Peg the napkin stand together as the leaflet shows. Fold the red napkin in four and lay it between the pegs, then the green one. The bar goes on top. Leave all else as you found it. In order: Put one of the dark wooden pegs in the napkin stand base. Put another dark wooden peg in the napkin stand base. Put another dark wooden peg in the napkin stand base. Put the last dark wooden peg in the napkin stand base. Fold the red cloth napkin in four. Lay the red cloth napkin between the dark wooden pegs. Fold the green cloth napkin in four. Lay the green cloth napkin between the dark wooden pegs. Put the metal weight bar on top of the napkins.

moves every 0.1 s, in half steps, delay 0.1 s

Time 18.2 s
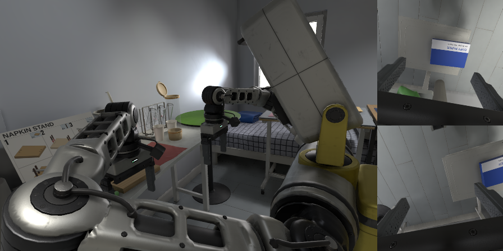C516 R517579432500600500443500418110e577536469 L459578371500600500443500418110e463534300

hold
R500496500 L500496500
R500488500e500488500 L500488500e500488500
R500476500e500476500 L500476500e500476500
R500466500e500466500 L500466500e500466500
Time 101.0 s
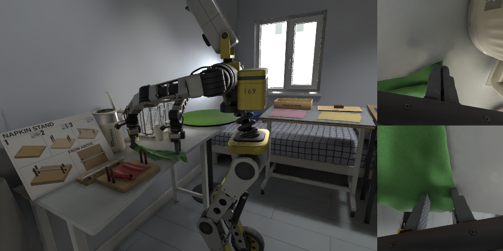C516 R475619541500600500517500599036e500531600 L408609554485598514462481591002e453529490

R500502500
hold
hold
R500504500
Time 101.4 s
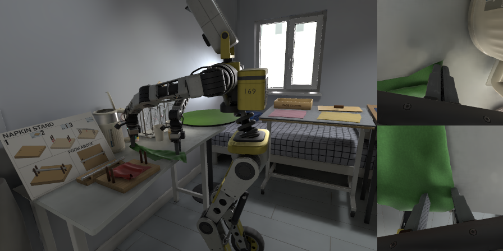C516 R475619541500600500517500599036e500531600 L408609554485598514462481591002e453529490

R500504500500500500492
hold
R500504500500500500492
hold
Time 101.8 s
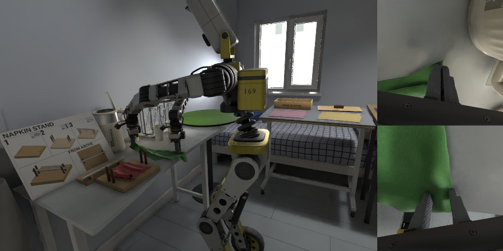C516 R475619541500600500517500599021e500531600 L408609554485598514462481591002e453529490

R500504500500500500492
hold
R500502500500500500494
hold
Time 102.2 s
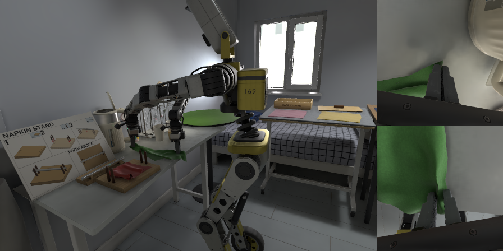C516 R475619541500600500517500599005e500531600 L408609554485598514462481591002e453529490

R500504500498500500497
hold
hold
hold
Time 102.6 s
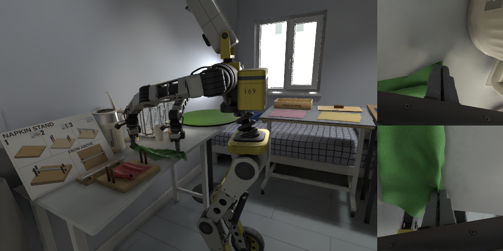C516 R475619541500600500517500599002e500531600 L408609554485598514462481591002e453529490

R502506500
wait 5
R501484506500494500500 L499492494498496500500
R503460515500486500500 L499480484498492498500
R504430525500478500500 L501462472497488493500
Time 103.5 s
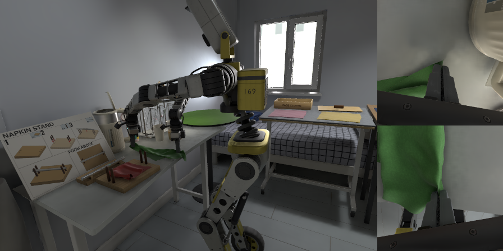C516 R475615542500600500512500599002e501529602 L408607552485598513459483590002e452527488

R506410534502470500500 L507448463496484489500
R512404537502464498500 L522436453494480489500
R520408538500460498500 L536426445494476489500
R524412537500458500500e540438539 L545422443494476489500e483426434
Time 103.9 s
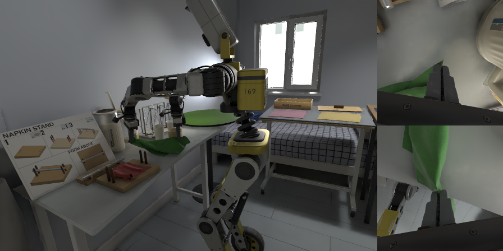C516 R478595550500600500486500599002e508515611 L412594542491599507446489583002e446516477

R526418537500458500500e542442536 L551420442494476489500e491426437
R524422535500458498500 L555422441494476489500e497430437
R527426531503460496500 L557426439494476491500
R530436524505460495500 L565436440495476491500
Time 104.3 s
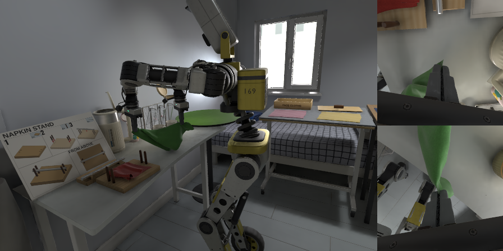C516 R484577558500600501456500590002e517504618 L424577529497600502431496572002e445500462

R534448516507462493500 L576448440497478493500
R538462505510466492500 L584464440497480495500e513458435
R541472497512470490500 L589474443498482498500e516462442
R541478495514470488500 L593478445498482498500e518468444
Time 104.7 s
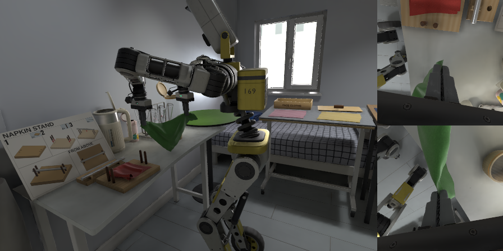C516 R492568559505600508434497575002e520498619 L441568516499600501421499561002e448491447

R541478495515470486500 L593480443498482498500e520474447
R540478495513470486500 L593480443498482498500e522476447
R540484493511472486500 L589486445500482500500e520482453
R534516494508478487500 L575520454500486500500e509498471
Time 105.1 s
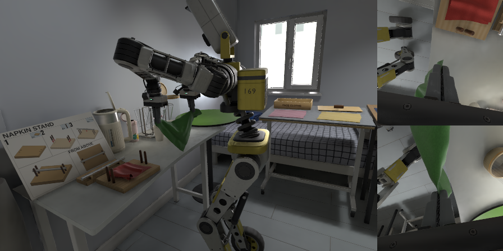C516 R501563558512597519419498558002e516494614 L461563504499600500413499550002e452486436

R525556494506484491500 L552556469498490498500e495516495
R504582503 L520582489e482534523
R483590513498498500500 L488590508496498501500e472540542
R459580527496500501500 L459580525493500505500e473538558
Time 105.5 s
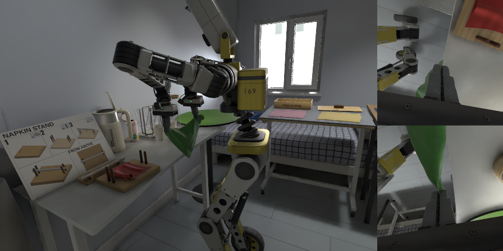C516 R503579558515596523414501552002e510503612 L466579501499600498411500546002e449492439

R438566538495500503500 L438566538493500507500e479534563
R432556539497502504500 L429554544493502507500e483532562
R435552535499506504500 L425550546495506505500e486532554
R441544526502512502500 L421544547499512504500e490534545
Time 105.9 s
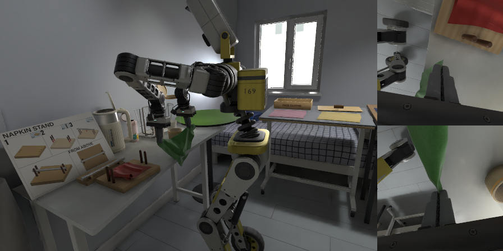C516 R489592567514597520416501554002e511510615 L452592510495600493412499548002e445500453

R449538515504516501500 L419538547503518505500e493534537
R454534508508522501500 L416532548507524505500e495534530
R457530503510524502500 L414530550508528503500e496536532
R457528503510526502500 L414528550508528503500
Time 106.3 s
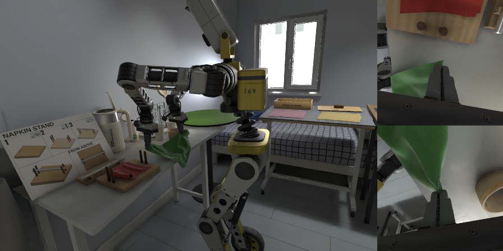C516 R478600569517596523425497566002e506515610 L433600520492600497421496561002e444508461

R457530503510526500500 L414528550509528506500
R457530503510526500500 L414528550509528506500
R457528503510524502500 L414528550507526505500
R457528503510524502500 L414528550507526505500
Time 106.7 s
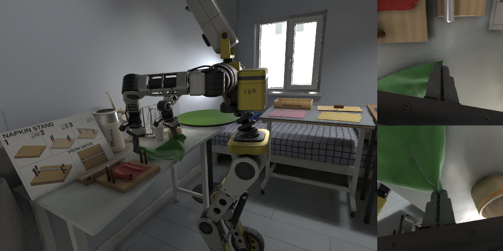C516 R469606570522594526439492579002e500521602 L415607531489599504435490576002e445519470

R459528501510524502500 L416526548507526505500
R467524502510520502500 L430522538507522507500
R475516502508514501500 L450516528505516507500
R488508500 L475506516504510503500
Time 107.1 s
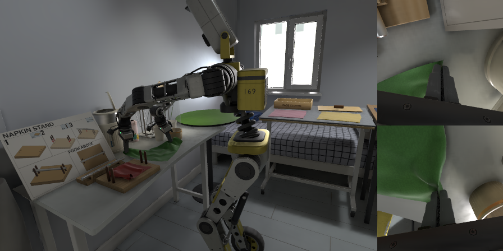C516 R462612570526592529452486587002e496526595 L400612540487599510449485584002e450531482

L493500507
hold
R500500502 L500500500
hold
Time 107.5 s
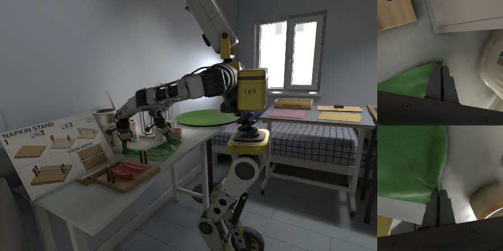C516 R461612570526592529452485587002e496526594 L399612541487599511450484585002e451532484

hold
hold
R499508494 L498508498
R496516489 L496516497
R496520489 L498520498
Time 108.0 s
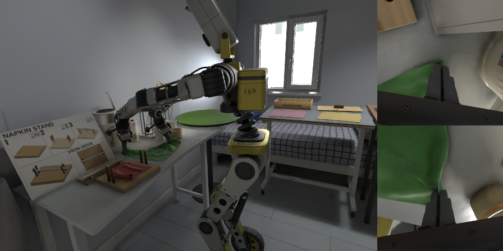C516 R461613569526592529452485587002e495527593 L399614540487599511450484585002e451533484

R497518491500500500528 L499520496500500502528
R497510493 L498512498
L500504500500500500500
hold
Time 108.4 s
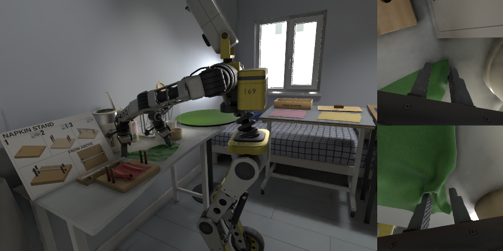C516 R460616568526592530452485587030e494529591 L399616540487598511450484585030e452535485

R502496498 L500496500
R507476497 L502476498e489472482
R509456495 L511454494500498500500e473450467
R514446498498490500500 L535446484496490497500e470436450
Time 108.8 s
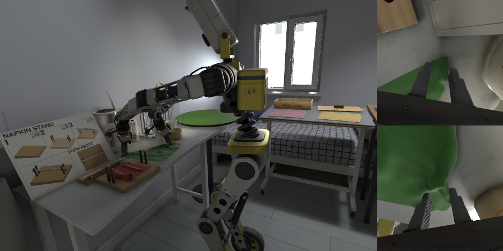C516 R461611567525592529452485587030e495526593 L400611539487598511450484585030e449530481

R520446503496480497504 L559448476494480497504e474428443
R518462511495470495500 L582462470490470496500e482434454
R520482516493460493503 L602484465487460494503e489448468
R519494522493454493500 L611496461485456493500e497458483
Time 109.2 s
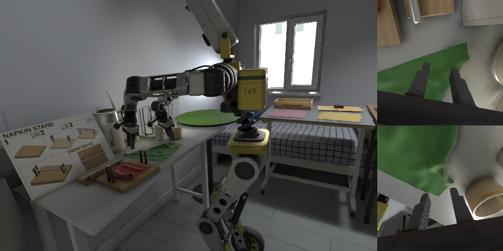C516 R465603569521593531434490574036e498519599 L417603533488599502432490573037e445516471

R518498524495454493500 L612498461485454495500e501460496
R519496522495454493500e513482521 L612496461484454499500
R519496520495454491504 L612496461484454501503
R515496519497462493500 L595496468486462502500
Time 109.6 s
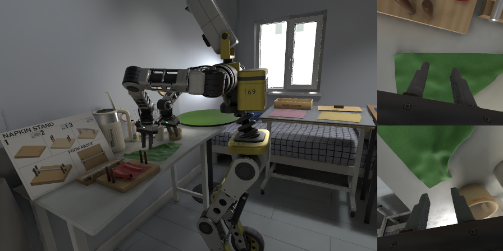C516 R469602574515593534412497547040e501515604 L441602524490599487411497546040e445508471

R512500514499472494500 L571498476488472500500
R505500507501482496500 L543498487492482499500
R502500502
R500500500500500500500
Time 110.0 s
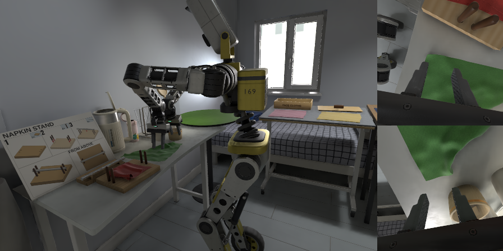C516 R471602576512593536406500533040e502514606 L451602520492598480406499533040e446506473

hold
R500500500
hold
R502506500496500501497 L500508500504502499497
R506528499483496505500 L502530498515506495497
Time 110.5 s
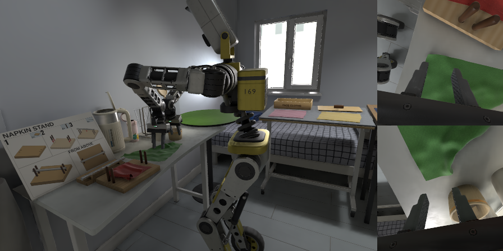C516 R471602576512593535406500534040e503515606 L451602521493598481406500534040e446507473

R508550499472492507500 L503550494524508490500
R508558499472490507500 L503558496526508490500e489550449
R506556499478492508500e516516515 L503556496521506494500e494558454
R504548499487496506500e514528511 L500548498511504496500e499556473
